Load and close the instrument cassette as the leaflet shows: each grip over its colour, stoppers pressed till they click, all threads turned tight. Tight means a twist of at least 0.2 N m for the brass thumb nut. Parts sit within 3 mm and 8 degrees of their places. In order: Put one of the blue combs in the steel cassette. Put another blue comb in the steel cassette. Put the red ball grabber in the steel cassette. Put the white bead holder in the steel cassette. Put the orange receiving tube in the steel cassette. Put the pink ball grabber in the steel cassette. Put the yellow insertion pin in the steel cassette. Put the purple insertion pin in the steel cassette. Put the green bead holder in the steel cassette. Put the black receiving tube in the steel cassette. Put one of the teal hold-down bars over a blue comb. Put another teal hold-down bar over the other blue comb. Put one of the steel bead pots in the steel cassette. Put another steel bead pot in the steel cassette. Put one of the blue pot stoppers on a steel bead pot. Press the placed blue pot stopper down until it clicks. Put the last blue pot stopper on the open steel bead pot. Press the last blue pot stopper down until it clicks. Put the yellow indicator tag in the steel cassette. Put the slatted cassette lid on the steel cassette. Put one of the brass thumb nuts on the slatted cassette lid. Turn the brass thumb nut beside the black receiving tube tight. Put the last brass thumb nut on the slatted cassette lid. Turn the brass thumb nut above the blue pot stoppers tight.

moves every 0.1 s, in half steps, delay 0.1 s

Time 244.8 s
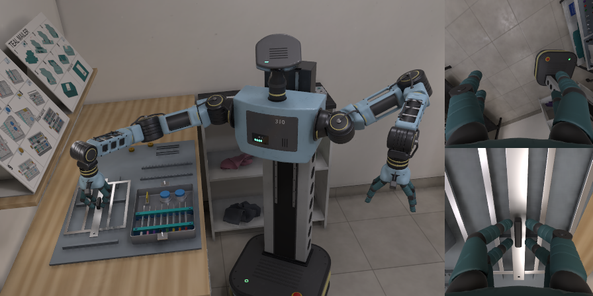C531 R372734556499600507401499489018t519483630i519518631m481518631r481482631e417693613 L618716516500600500409500542112t519566631i519434631m481434631r481566631e651652585

hold
Rt500503500
Rt500503500i500495500m500495500r500504500
Rt500503500i500495500m500495500r500504500
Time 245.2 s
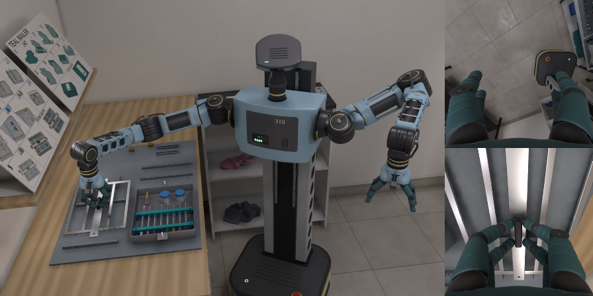C531 R372734556499600507401499489009t519486631i519512631m481512631r481486631e417693613 L618716516500600500409500542112t519566631i519434631m481434631r481566631e651652585

Rt500499500i500498500r500504500
Rt500509496i500484493m500484493r500515493
Rt500520489i500469480m500470480r500531481
R501498502t500528483i500460468m500460468r500541469
R503484501i500462469
R504470502i500462470m500462470r500539470
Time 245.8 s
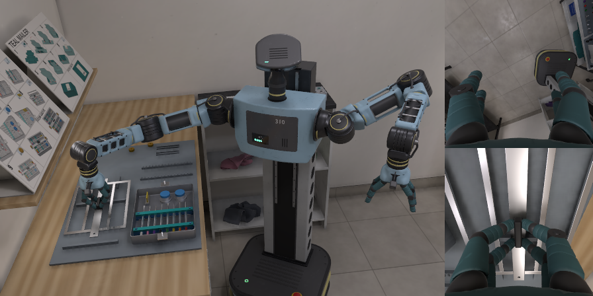C531 R372734556499600507401499489005t519488629i519510630m481509630r481488630e417693613 L618716516500600500409500542112t519566631i519434631m481434631r481566631e651652585

R504452502497500507500t500526485
R507440507497500514500
R514434520e492480535
R524436534
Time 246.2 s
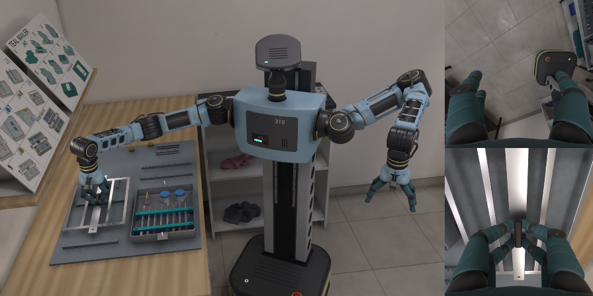C531 R373727556494600506401495489005t519488629i519509630m481510630r481488630e416691616 L618716516500600500409500542112t519566631i519434631m481434631r481566631e651652585

R543446551499500496500
R564456558501500487500
R592466538500500486500
R614474513
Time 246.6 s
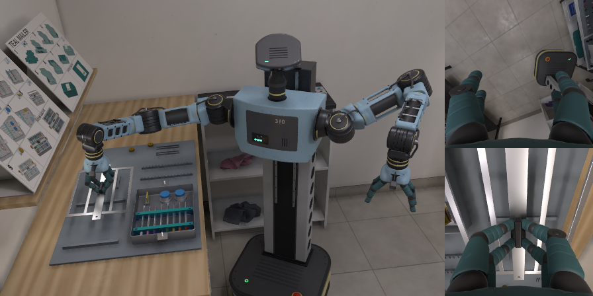C531 R379719563496600506401496489005t519488629i519509630m481510630r481488630e415689626 L618716516500600500409500542112t519566631i519434631m481434631r481566631e651651585

R630480483498500494500e499498520
R637486463498502497500e499494503
R638488450496502498500e499490481
R639490445e500490468
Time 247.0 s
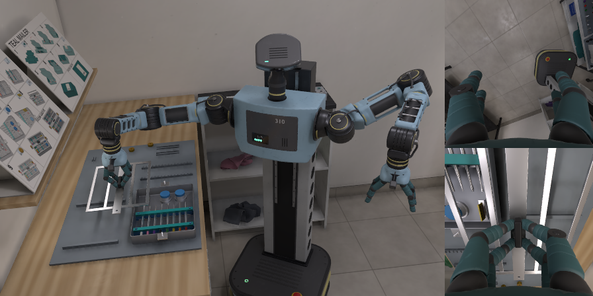C531 R399716560498600505401498489005t519488629i519509630m481510630r481488630e415688628 L618716516500600500409500542112t519566631i519434631m481434631r481566631e651652585

R638490443495500496500e501486456
R637490441e502480447
R636490440495502496500e505480438
R630492439e506476432
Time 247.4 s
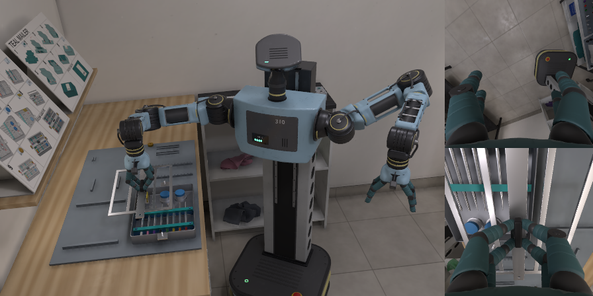C531 R418715552498600503401499490005t519488629i519509630m481510630r481488630e415687623 L618716516500600500409500542112t519566631i519434631m481434631r481566631e651652585

R594506442496502498500e509484443
R551520450496500498500
R519534467
R503538483
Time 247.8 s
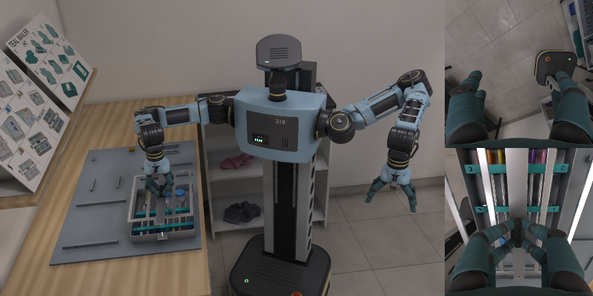C531 R434717542499600501400499491005t519488629i519509630m481510630r481488630e416684612 L618717516500600500409499542112t519566631i519434631m481434631r481566631e651651585

R499528496
R500516500
hold
hold
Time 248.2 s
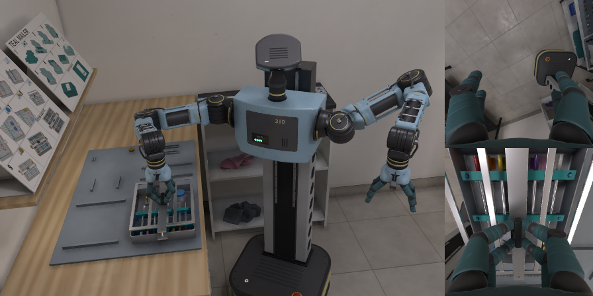C531 R434721541500600500400500490005t519488629i519510630m481510630r481488630e416685612 L618716516500600500409500542112t519566631i519434631m481434631r481566631e651651585

hold
hold
R498502501
R498506501
R498510501
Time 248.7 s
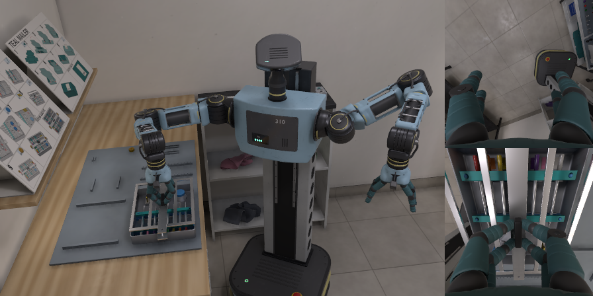C531 R434722540500600500400500490005t519488629i519510630m481510630r481488630e416686612 L618716516500600500409499542112t519566631i519434631m481434631r481566631e651651585

R499510503
R499512503
R499516503
R499518503
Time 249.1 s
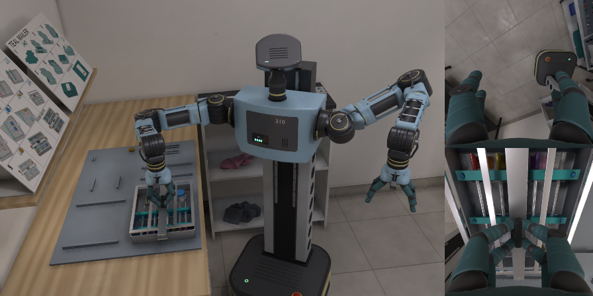C531 R434724540500600500400500490005t519488629i519510630m481510630r481488630e416686613 L618716516500600500409499542112t519566631i519434631m481434631r481566631e651651585

R499518503
hold
hold
R501500502t500525486m500462469r500539469
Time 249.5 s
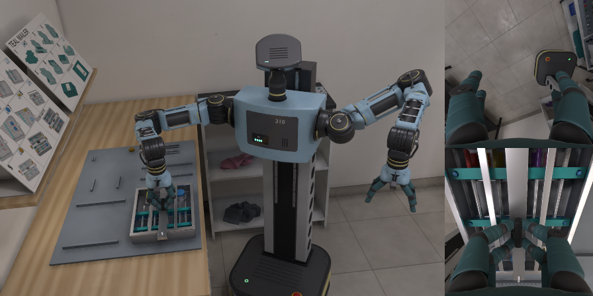C531 R434727540500600500400500490005t519488629i519509630m481510630r481488630e416687613 L618716516500600500409499542112t519566631i519434631m481434631r481566631e651651585

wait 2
Rt500513494i500478488m500478488r500523488
Rt500501500i500501500m500500501r500500501
Rt500498500i500502500m500502500r500498500
Rt500498500i500502500m500502500r500498500
R499500503m500501499r500499499
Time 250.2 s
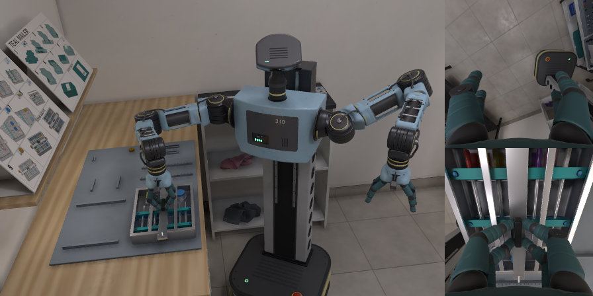C531 R434727540500600500400500490010t519486630i519513631m481513631r481486631e416687613 L618716516500600500409499542112t519566631i519434631m481434631r481566631e651651585

hold
R501492502
R501478502
R495456511500504500500
R487430524500510500500
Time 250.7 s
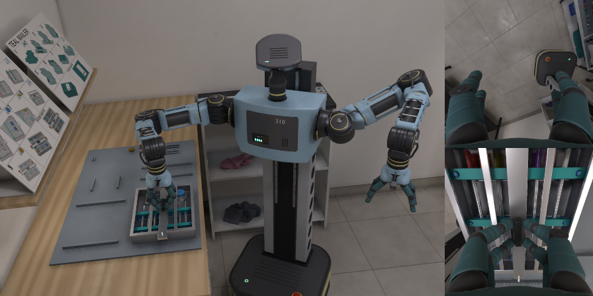C531 R434726540500600500400500490011t519485630i519513631m481513631r481485630e416687613 L618716516500600500409499542112t519566631i519434631m481434631r481566631e651651585

R472422551500520500500i500501500m500501500r500499500
R454434581500530500500i500503500m500503500
R438458607500540500500t500492501i500511500m500511500r500491500
R429484622500546500500t500491501
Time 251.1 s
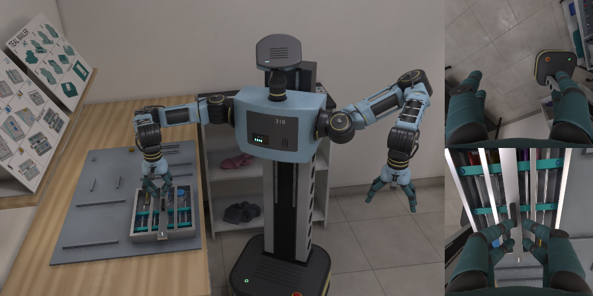C531 R429715548500600500400500502013t519485630i519514631m481515631r481485630e415684622 L618717516500600500409499542112t519566631i519434631m481434631r481566631e651651585

R425502627500548500500
R425512630502550499500
R425516630502550499500
R425516630502550499500
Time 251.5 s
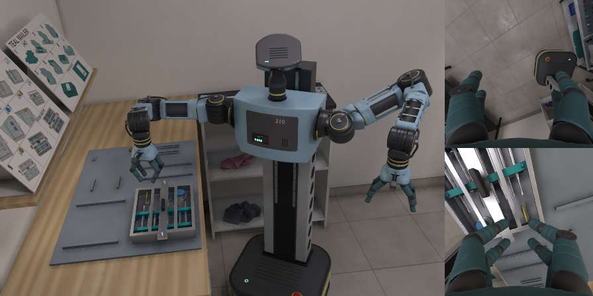C531 R419714565500600499403500524030t519477631i519523631m481523631r481477630e415683639 L618716516500600500409499542112t519566631i519434631m481434631r481566631e651651585

R425516630501550502500
R425516630501550502500e550488611
R426516632503550501500r500499500
R426518629502550499500
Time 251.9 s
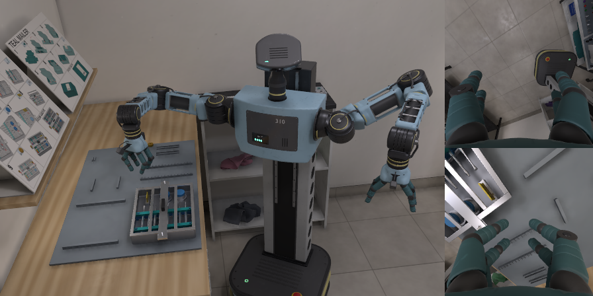C531 R406717586500600499413500550031t519477631i519524631m481524631r481476630e422680659 L618716516500600500409499542112t519566631i519434631m481434631r481566631e651652585

R426518629502550499500
R426518629501548502500
R425518630501548502500e548496555
R425518630501548502500
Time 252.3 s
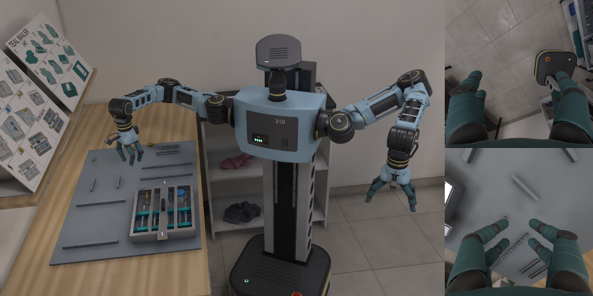C531 R393720609501600499433501574031t519477631i519524631m481524631r481476630e433678674 L618716516500600500409499542112t519566631i519434631m481434631r481566631e651652585

R425518627501550502500
R425518627501550502500
R426518625503548501500
R429520622503546501500
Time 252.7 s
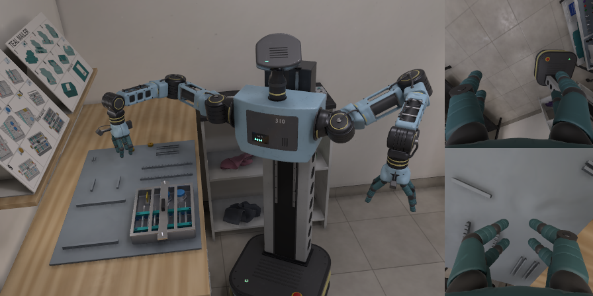C531 R381723629500600499455501589031t519477631i519524631m481524631r481476630e438677680 L618716517500600500409499542112t519566631i519434631m481434631r481566631e651651585

R439522605501540502500
R454522581501532502500
R469518551501520502500
R484510526
